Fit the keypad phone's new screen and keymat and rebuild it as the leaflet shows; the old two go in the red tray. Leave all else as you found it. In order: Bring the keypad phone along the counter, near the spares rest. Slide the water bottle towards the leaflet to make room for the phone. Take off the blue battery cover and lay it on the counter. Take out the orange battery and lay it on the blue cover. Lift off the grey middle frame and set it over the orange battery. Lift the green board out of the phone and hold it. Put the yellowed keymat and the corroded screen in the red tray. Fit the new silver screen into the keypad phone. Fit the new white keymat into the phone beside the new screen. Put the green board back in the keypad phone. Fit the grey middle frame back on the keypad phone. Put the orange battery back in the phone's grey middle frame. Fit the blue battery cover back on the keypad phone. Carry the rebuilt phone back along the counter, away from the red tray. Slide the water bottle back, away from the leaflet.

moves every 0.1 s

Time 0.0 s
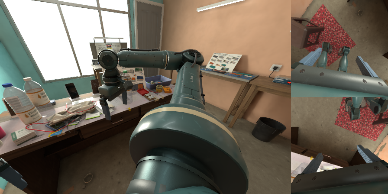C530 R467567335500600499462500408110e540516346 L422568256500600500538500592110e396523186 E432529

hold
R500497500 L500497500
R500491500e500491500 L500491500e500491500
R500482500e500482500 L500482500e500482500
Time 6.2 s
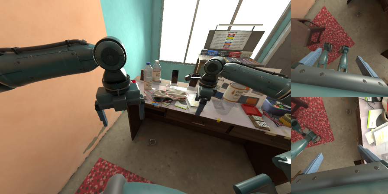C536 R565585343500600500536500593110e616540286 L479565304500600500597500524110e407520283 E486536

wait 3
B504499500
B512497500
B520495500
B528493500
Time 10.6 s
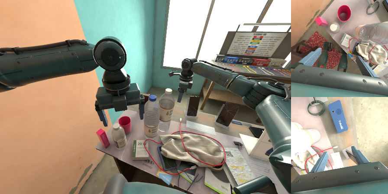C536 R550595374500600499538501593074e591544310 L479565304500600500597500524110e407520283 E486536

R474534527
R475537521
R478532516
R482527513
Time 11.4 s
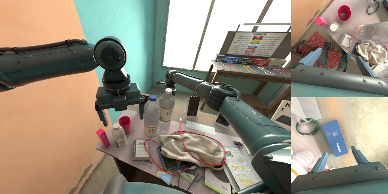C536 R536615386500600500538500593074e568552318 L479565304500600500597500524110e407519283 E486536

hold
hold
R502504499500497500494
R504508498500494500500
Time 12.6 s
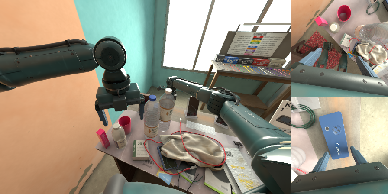C536 R538625384500600500526500597068e570557317 L479565304500600500597500524110e407519283 E486536

hold
hold
hold
R500500500500500500477
hold
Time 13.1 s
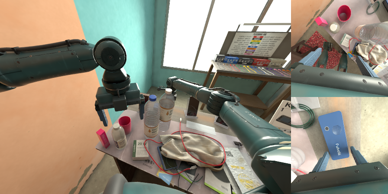C536 R538625384500600500526500597064e570557317 L479565304500600500597500524110e407519283 E486536

hold
hold
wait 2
R500498500
R500494500
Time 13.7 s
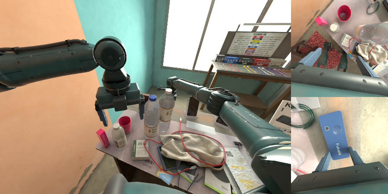C536 R538625384500600500526500597057e570557317 L479565304500600500597500524110e407519283 E486536

R500488499
R502482496e512489499
R506478489500502500500
R512478479500505500500
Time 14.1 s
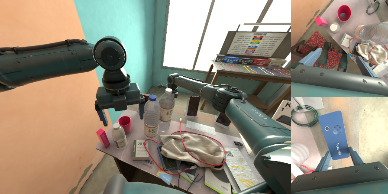C536 R540618382501600500527499596057e575553316 L479565304500600500597500524110e407519283 E486536

R517479471499507501500
R520478468499507501500
R522479468499507501500
R524481468499507500500
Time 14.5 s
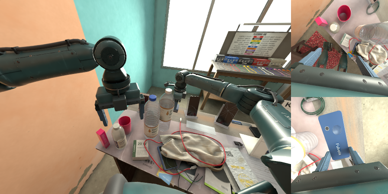C536 R548609369500600500537500593057e593549308 L479565304500600500597500524110e407519283 E486536

R527484469499506500500
R530486471500505500500e533491473
R530488473500505500500e530490473
R529489475499504501500e525491475
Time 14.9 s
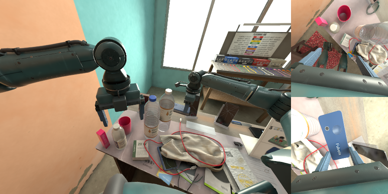C536 R561603357500600501544499590057e608546296 L479565304500600500597500524110e407520283 E486536

R524492480499503500500
R516493486500502500500
R509496492
R504499497500501500500
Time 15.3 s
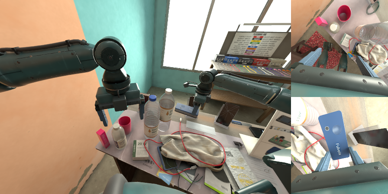C536 R568600350500600500547500588057e614544289 L479565304500600500597500524110e407520283 E486536

hold
hold
hold
hold
B498500500
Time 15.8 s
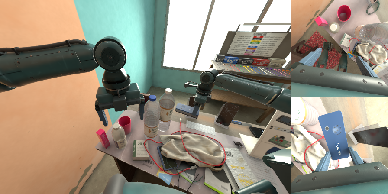C536 R569600350500600500548500588057e614544288 L479565304500600500597500524110e407520283 E486536

B497501499
B495501499
B494501498
R500499500 B493501498
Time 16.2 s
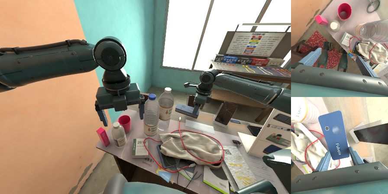C536 R569600350500600500548500588057e614544289 L479565304500600500597500524110e407520283 E486536

B493501498
B492501498
B491501498
B490501497
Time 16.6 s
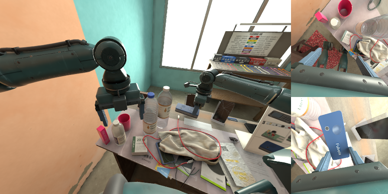C536 R569600350500600500548500588057e614544289 L479565304500600500597500524110e407520284 E486536

B490502497
B490502497
B490501498
B490501498
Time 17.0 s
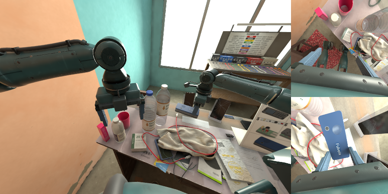C536 R569600350500600500548500588057e614544289 L479565304500600500597500524110e407520284 E486536

B491501498
B492501498
B493501498
B494501498
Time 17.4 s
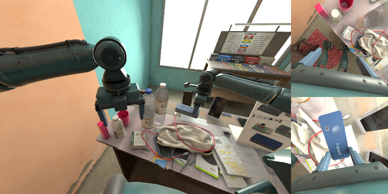C536 R569600350500600500548500588057e614544289 L479565304500600500597500524110e407520283 E486536

B496501499
B497501499
hold
B497500499
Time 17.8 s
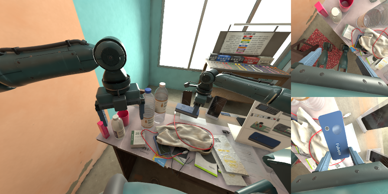C536 R569600350500600500548500588057e614544288 L479565304500600500597500524110e407520283 E486536

B490501498
B479503495
B467505491
B456507488
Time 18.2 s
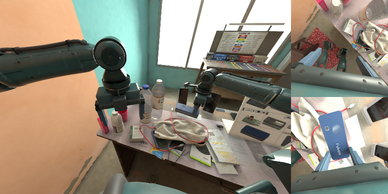C536 R569600350500600500548500588057e614544291 L479565304500600500597500524110e407520285 E486536

B448508486
B442509485
B438510484
B437510484
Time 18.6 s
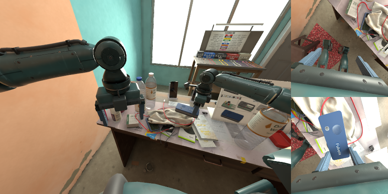C536 R569600350500600500548500588057e613544293 L479565304500600500597500524110e406520286 E486536

B438510484
B440510484
B445509485
B453507487
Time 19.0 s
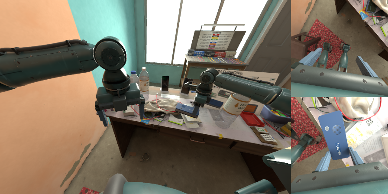C536 R569600350500600501548499588057e614544292 L479565304500600501597500524110e407520286 E486536

B462506490
B472504493
B484502496
B494500497
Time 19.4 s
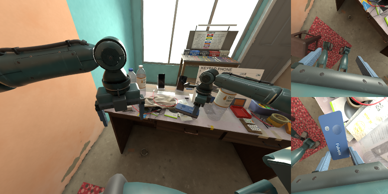C536 R569600350500600501548499588057e614544289 L479565304500600501597500524110e407520284 E486536

B498495491
B495488479
B489481465
R502500499500500501500 B485475455
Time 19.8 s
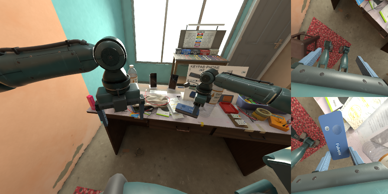C536 R569600350501600500548500588057e611544291 L479565304500600500597500524110e405520282 E486536

B483471448
B481469444
R500499500 B481470443
B483471446
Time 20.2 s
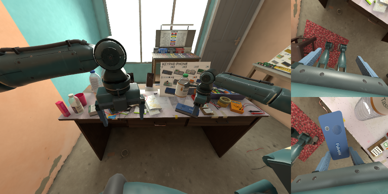C536 R569600350500600500548500588057e611544291 L479565304500600500597500524110e404520282 E486536

B485474452
B488479462
B492486473
B496493486
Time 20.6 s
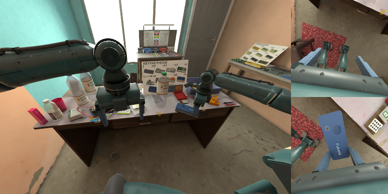C536 R568600350500600500548500588057e613544289 L478565304500600500597500524110e406520283 E486536

hold
hold
B501500501
B501499499
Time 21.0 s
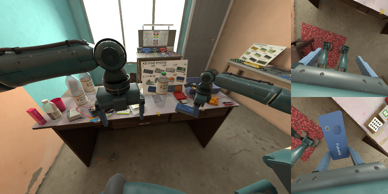C536 R569600350500600500548500588057e614544288 L479565304500600500597500524110e407520283 E486536

B502499499
B502499499
B502499499
B503499499
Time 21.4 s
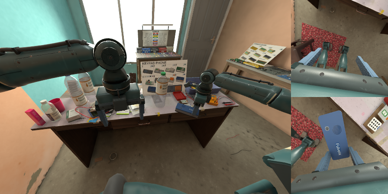C536 R569600350500600500548500588057e614544288 L479565304500600500597500524110e407520283 E486536

B503499499
B503499498
B504499498
B504498498
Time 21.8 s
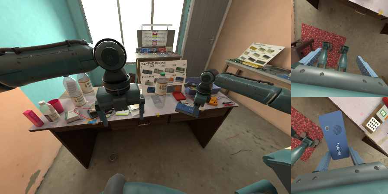C536 R569600350500600500548500588057e614544288 L479565304500600500597500524110e407520283 E486536

B504498498
B504498498
B505499499
B505498499
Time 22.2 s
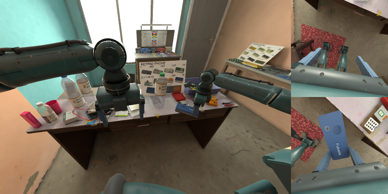C536 R569600350500600500548500588057e614544288 L479565304500600500597500524110e407520283 E486536

B505498498
B505498497
B505498498
B505498498
